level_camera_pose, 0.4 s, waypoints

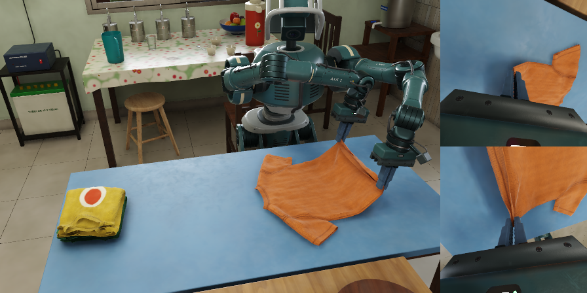R 395 680 1154, -21 98 -4, -96 -22 -18, 6. L 441 680 885, -19 98 -9, -96 -20 -18, 4. Base. Camera 1578, -2 52 86, 100 4 0
R599670539479598496404478482006 L610670471481598491404480482004 B500500500

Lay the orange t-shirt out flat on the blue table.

R604679540479598495404478482008 L616679472481598494404480481000
